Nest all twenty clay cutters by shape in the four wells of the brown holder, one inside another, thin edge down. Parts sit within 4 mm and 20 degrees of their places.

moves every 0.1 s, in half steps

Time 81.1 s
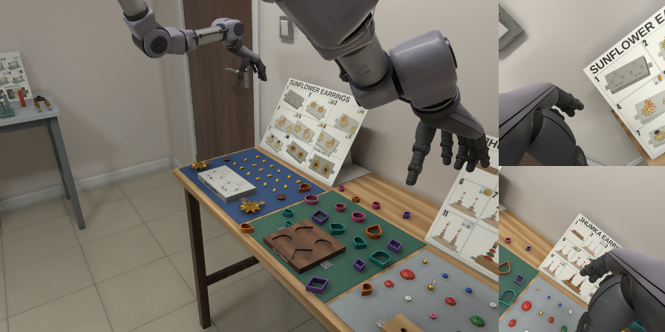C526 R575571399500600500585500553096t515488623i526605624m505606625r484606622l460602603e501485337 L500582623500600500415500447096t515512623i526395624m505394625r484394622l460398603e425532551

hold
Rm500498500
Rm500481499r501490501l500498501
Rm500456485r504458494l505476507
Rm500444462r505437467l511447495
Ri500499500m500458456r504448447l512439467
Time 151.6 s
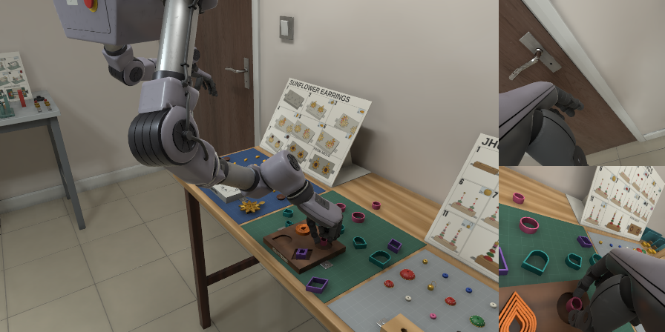C526 R540641443500600501598500481005t515532624i522562625m505544569r489541562l473538556e461553401 L448609665500600500432500427096t515512623i526395624m505394625r484394622l460398603e395559576

R500512500
hold
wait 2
Rt500501500i500498500
Rt501500500i500499500
Rt500499500i500501500
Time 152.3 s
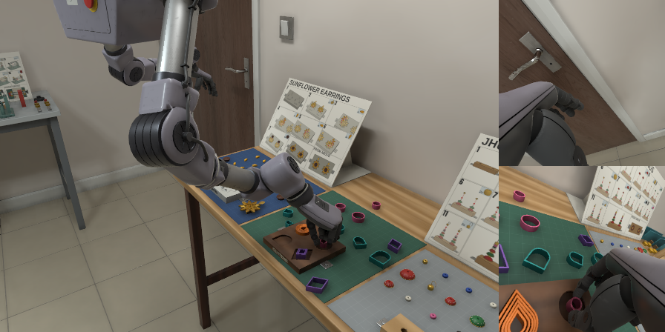C526 R540642443500600501598500481006t515532625i522562626m505544569r489541562l473538556e461554402 L448609665500600500432500427096t515512623i526395624m505394625r484394622l460398603e395559576

hold
Rt500499500i500502500
Rt500499500i500502500
Rt500498500i500502500
Ri500501500
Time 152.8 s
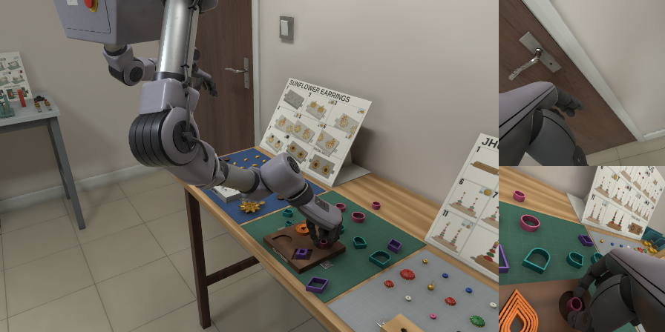C526 R540642443500600501598500481009t515530624i522565625m505544569r489541562l473538556e461554402 L448609665500600500432500427096t515512623i526395624m505394625r484394622l460398603e395559576

Rt500498500
Rt500498500i500499500
R500492500t500498500
R500480500t500497500
R506472505t500495500i500503500m500500502r500500501l500500501
R514470514i501504500m500500503r500499503l500499502
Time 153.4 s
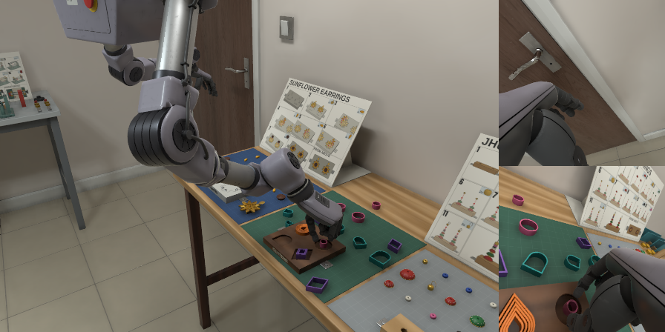C526 R541638444500600501598500481012t515527624i522565625m505544569r489541562l473538556e461553400 L448609665500600500432500427096t515512623i526395624m505394625r484394622l460398603e395559576

R533472532m500500504l500499503
R555476556500498500500i500502500r500499503
R573482572i500501500m500500502
R579490577i500501500l500500501
R579498577497498500500
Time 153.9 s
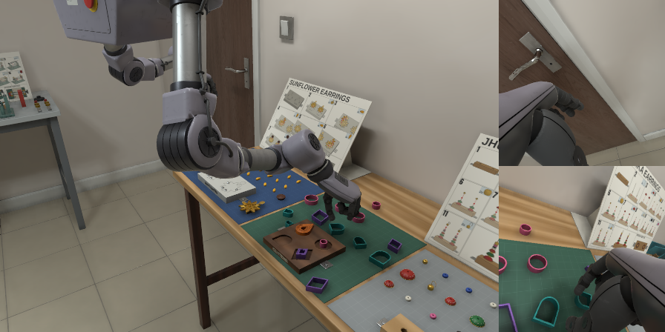C526 R556633459500600501598500482017t515524624i522569625m505543574r489540566l473537559e471561411 L448609665500600500432500427096t515512623i526395624m505394625r484394622l460398603e395559576

R579502577
R582506580
R580508579
R580512579500498500500
R577516579
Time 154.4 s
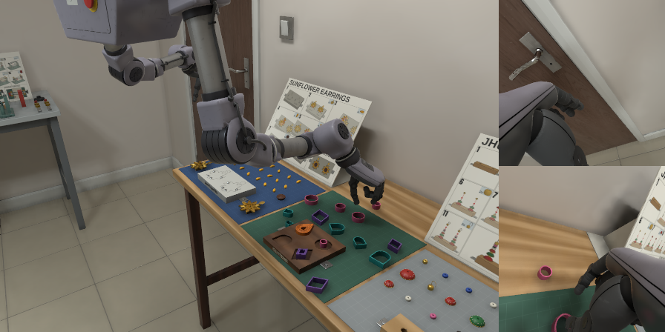C526 R575634478500600500599500484017t515524624i522569625m505543574r489540566l473537559e488569437 L448609665500600500432500427096t515512623i526395624m505394625r484394622l460398603e395559576

R566516567
R549512548
R527508524498498499500
hold
hold
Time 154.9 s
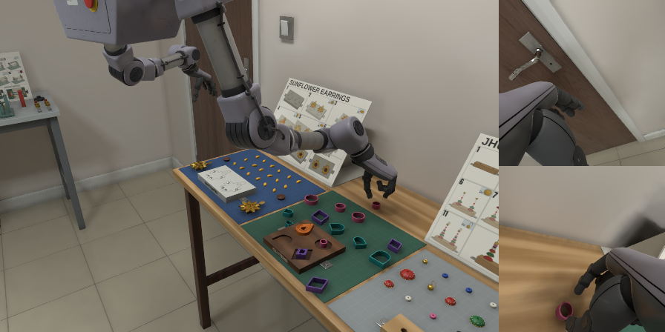C526 R589637491499600500599500485017t515524624i522569625m505543574r489540566l473537559e498569452 L448609665500600500432500427096t515512623i526395624m505394625r484394622l460398603e395559576

R498500499
R500500500
R500508500
R500522500501500498500
R499530502
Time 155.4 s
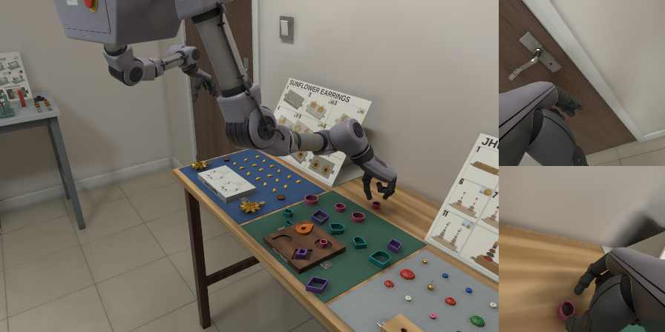C526 R589640491500600500599500485017t515524624i522569625m505543574r489540566l473537559e498569452 L448609665500600500432500427096t515512623i526395624m505394625r484394622l460398603e395559576

R499528502
R500520500
R501512498
R500506500
hold
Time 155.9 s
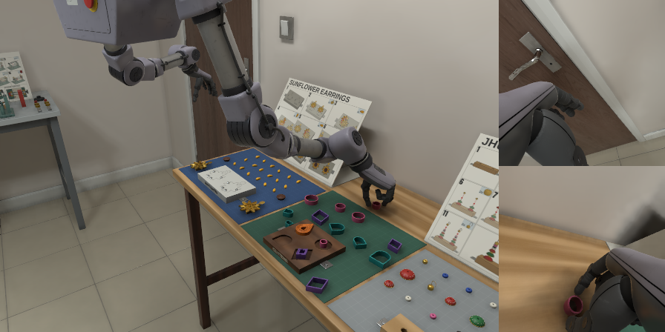C526 R589644491500600500599500485017t515524624i522569625m505543574r489540566l473537559e498569455 L448609665500600500432500427096t515512623i526395624m505394625r484394622l460398603e395559576

hold
Rt500502500i500499500
Rt500505500i500496500
hold
Rt500504500i500496500
Rt500504500i500496500
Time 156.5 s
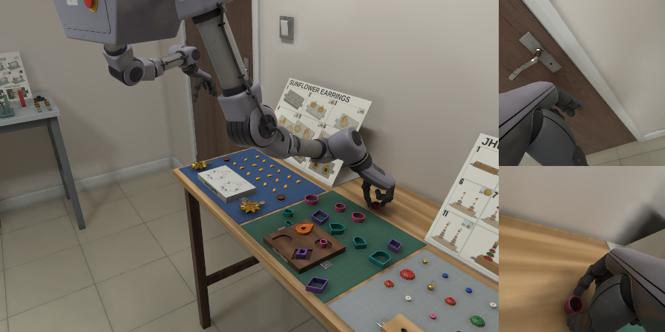C526 R589644491500600500599500485011t515528624i522566626m505543574r489540566l473537559e498569454 L448609665500600500432500427096t515512623i526395624m505394625r484394622l460398603e395559576

Rt500499500i500499500
Rt500503499i500497499m500500499r500500499l500500499
Rm500500497r500500498l500500498
R500498500t501505499i500496499r500500497
R500484500m500500497l500500498
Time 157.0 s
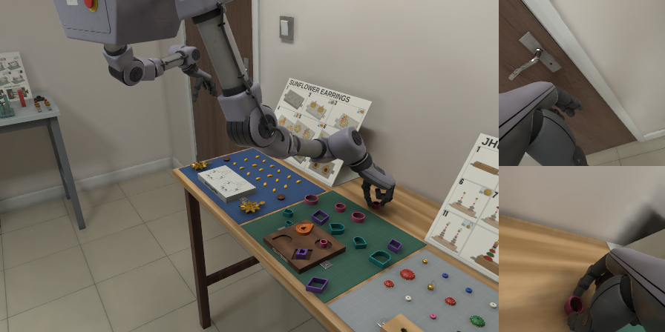C526 R589644491500600500599500485010t515529624i522564625m505544571r489540563l473537558e498569454 L448609665500600500432500427096t515512623i526395624m505394625r484394622l460398603e395559576

R498470499r500501498l500501498
R492462491
R479464478m500500499
R456468456
R435474437
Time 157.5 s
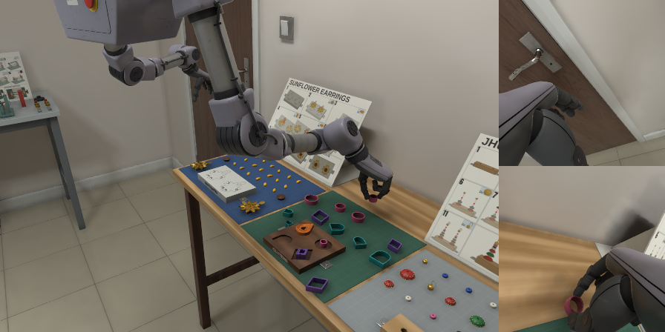C526 R582634484501600500599499485009t515530624i522564625m505544569r489541562l473538556e493570445 L448609665500600500432500427096t515512623i526395624m505394625r484394622l460398603e395559576

R423484424
R421492423
R421496423
R418498420
R421500420
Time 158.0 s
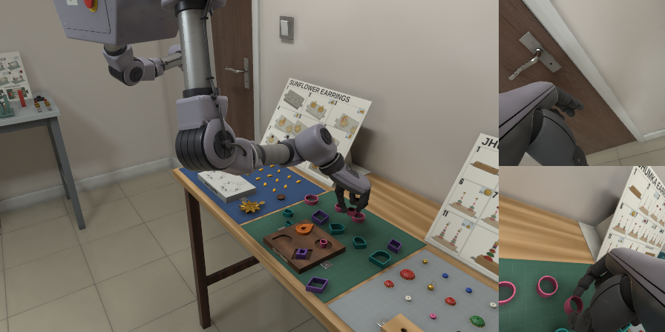C526 R560632463501600500599499485009t515530624i522564625m505544569r489541562l473538556e476565419 L448609665500600500432500427096t515512623i526395624m505394625r484394622l460398603e395559576

R423500421
R421502423
R426502426
R442502442
R462502461
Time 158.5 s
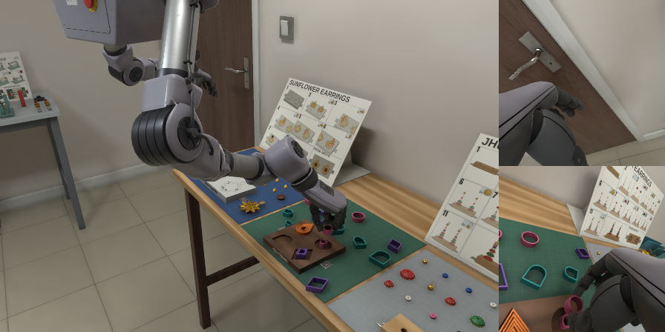C526 R542633445501600500599499485009t515530624i522564625m505544569r489541562l473538556e463552398 L448609665500600500432500427096t515512623i526395624m505394625r484394622l460398603e395559576

R483502483
hold
R500500500
hold
R498502499
R500510500
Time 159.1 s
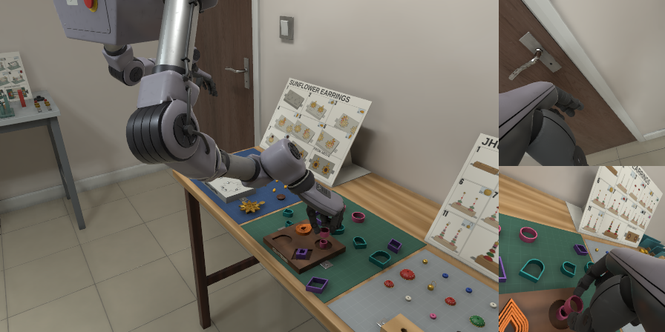C526 R541633443500600500599500485009t515530624i522564625m505544569r489541562l473538556e462550396 L448609665500600500432500427096t515512623i526395624m505394625r484394622l460398603e395559576

R500520500
R500522500
R498518499
R500514500
R500514500
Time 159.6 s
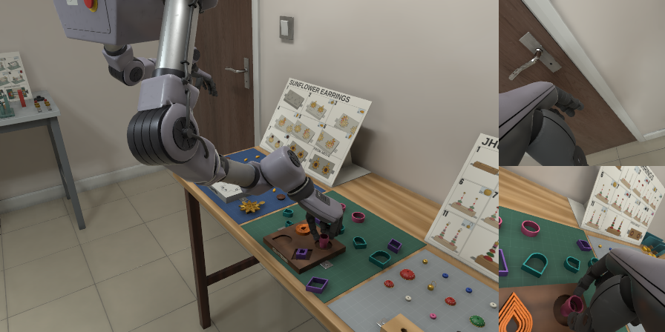C526 R541638443500600500599500485009t515530624i522564625m505544569r489541562l473538556e461552399 L448609665500600500432500427096t515512623i526395624m505394625r484394622l460398603e395559576

R500514500
R500514500
R500510500
R500508500
hold
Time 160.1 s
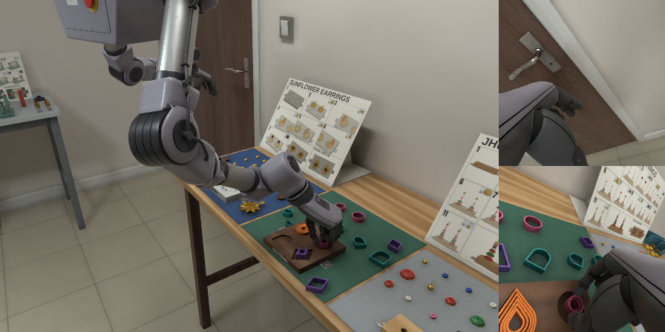C526 R541641443500600500599500485009t515530624i522564625m505544569r489541562l473538556e461553401 L448609665500600500432500427096t515512623i526395624m505394625r484394622l460398603e395559576

hold
R500500500498500499500
hold
hold
Rt501503499i500497499
Rt500501500i500499500
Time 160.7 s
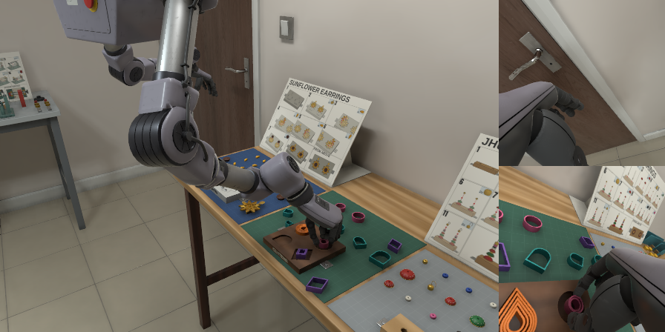C526 R541641443501600499599499485009t515529624i522565625m505544569r489541562l473538556e461554401 L448609665500600500432500427096t515512623i526395624m505394625r484394622l460398603e395559576

Rt500499500i500501500
hold
Rt500499500i500501500
Rt500499500i500501500
Rt500497500i500503500
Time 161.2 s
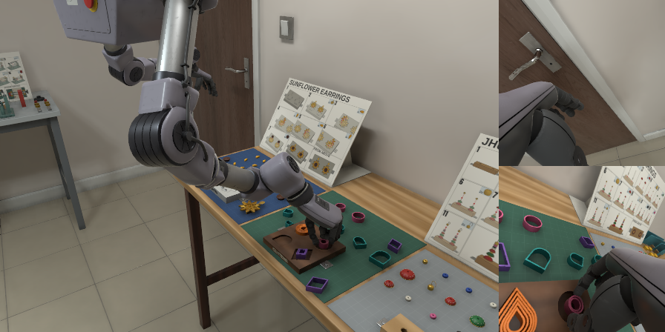C526 R541641443501600499599499485012t515528624i522566626m505544569r489541562l473538556e461554401 L448609665500600500432500427096t515512623i526395624m505394625r484394622l460398603e395559576

hold
Rt500497500m500500502r500499502l500500502
Rm500500504r500499503l500499503
R500498500r500499503
R500486500m500500503r500500502
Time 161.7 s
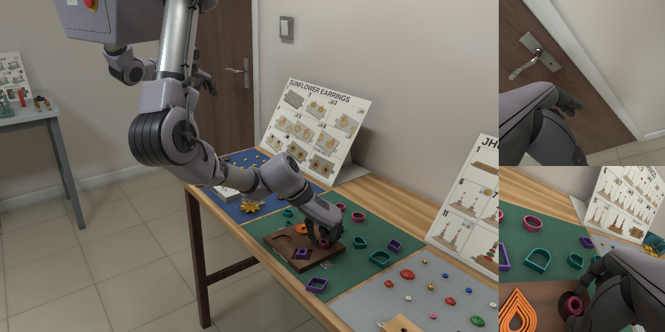C526 R541641443501600499599499485016t515525624i522569626m505543573r489540565l473538559e461554401 L448609665500600500432500427096t515512623i526395624m505394625r484394622l460398603e395559576

R503474500t500498500i500501500l500500501
R516468500500496500500t500497500i500502500r500500501
R531470500500488500500
R565474499500476500500
R594480499502466501500
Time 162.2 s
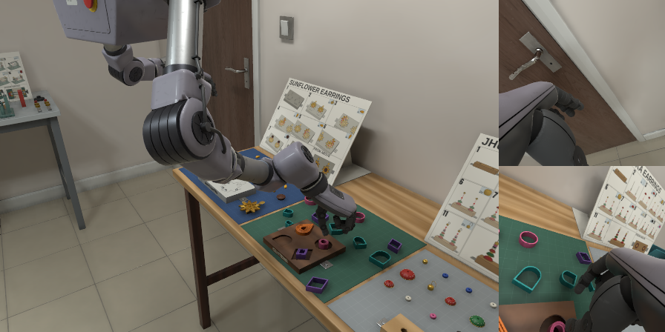C526 R548634443501600500600499494020t515522624i523571626m505543574r489540566l473538559e469549395 L448609665500600500432500427096t515512623i526395624m505394625r484394622l460398603e395559576

R612490499502460501500
R613502497499458502500
R615512499500458500500
R612518499500458500500
R589516498500468500500
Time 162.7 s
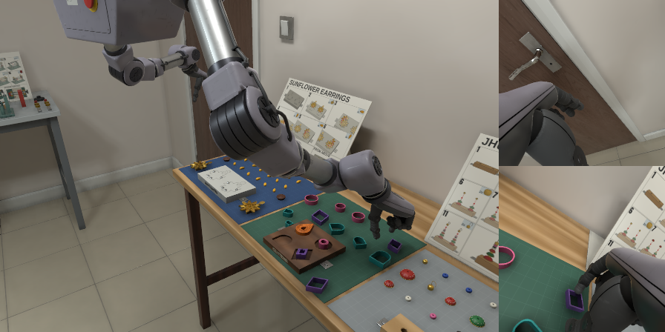C526 R578635443499600500595501532020t515522624i523571626m505543574r489540566l473538559e495547397 L448609665500600500432500427096t515512623i526395624m505394625r484394622l460398603e395559576

R555512499498480499500
R524510499498490499500
R506504499
hold
R500500500
R500502500
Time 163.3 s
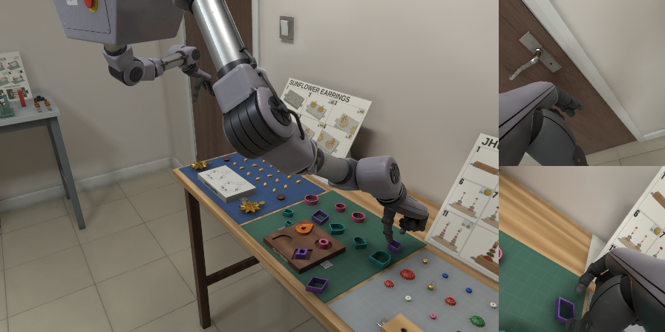C526 R586637443500600500591500541020t515522624i523571626m505543574r489540566l473538559e500549401 L448609665500600500432500427096t515512623i526395624m505394625r484394622l460398603e395559576

R500514500
R498528499
R500530500501500498500
R500524500
R501516498
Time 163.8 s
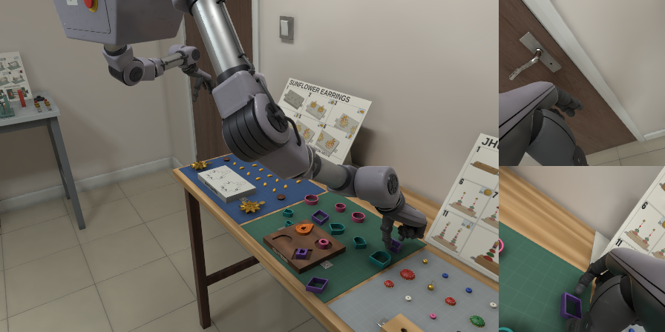C526 R586642443500600500591500541020t515522624i523571626m505543574r489540566l473538559e499552405 L448609665500600500432500427096t515512623i526395624m505394625r484394622l460398603e395559576

R500510500t500502500i500498500
Rt500505500i499495500
Rt500505500
Rt500505500i499495500
R500500500t500504500i499495500
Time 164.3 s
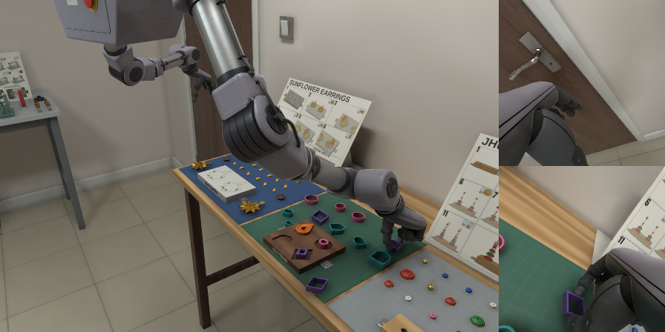C526 R586644443500600500591500541014t515526624i522566626m505543574r489540566l473538559e499553406 L448609665500600500432500427096t515512623i526395624m505394625r484394622l460398603e395559576

Rt501501499i500497499
R500498500t501503499i500496499m500500498r500500498l500500499
R500484500i500497499m500500497l500500498
R497468500t500506499i499496499m500500497r500500497l500500497
R485462496499506502500m500500497r500501498
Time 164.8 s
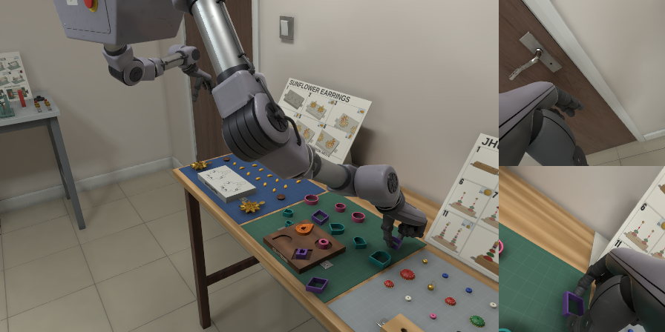C526 R586640443501600500591499541013t515526624i522565626m505543571r489540564l473538558e499551403 L448609665500600500432500427096t515512623i526395624m505394625r484394622l460398603e395559576

R467464493499516502500
R432472491502530501500
R401478489502544501500
R385488486500552500500
R381492485501556498500
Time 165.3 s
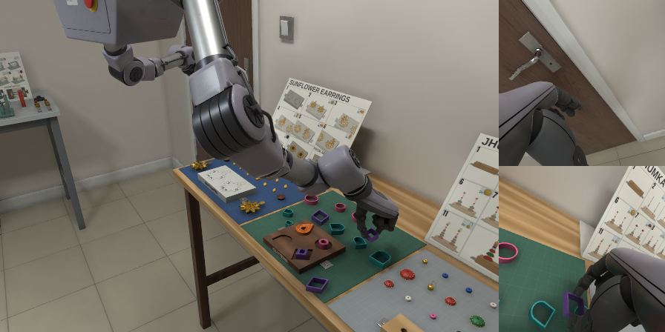C526 R566633440500600500599500511012t514527624i522565626m505543569r489541562l473538556e486545392 L448609665500600500432500427096t515512623i526395624m505394625r484394622l460398603e395559576

R379496484501556498500
R377500482500558500500
R376502484500558503500
R384504487500554503500t502504500i500495499r500500499l500501499
R409504488499542502500
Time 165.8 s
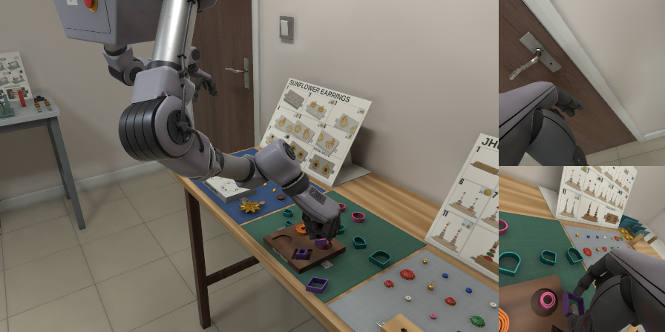C526 R534632436500600500592500460012t514527624i522565626m505543569r489541562l473538556e457548395 L448609665500600500432500427096t515512623i526395624m505394625r484394622l460398603e395559576

R439504492500528500500
R470502496500514500500
R490502500
hold
R500500500500500503500
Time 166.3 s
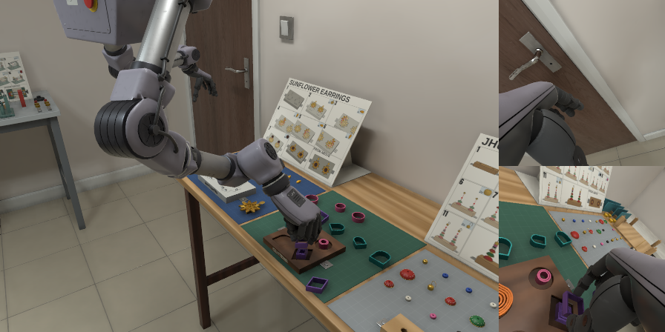C526 R526633435501600500586499449013t515526625i522565626m505543569r489541562l473539555e449548399 L448609665500600500432500427096t515512623i526395624m505394625r484394622l460398603e395559576

R500500500
hold
R500502500
R501510498497504500500
R501518498494508501500
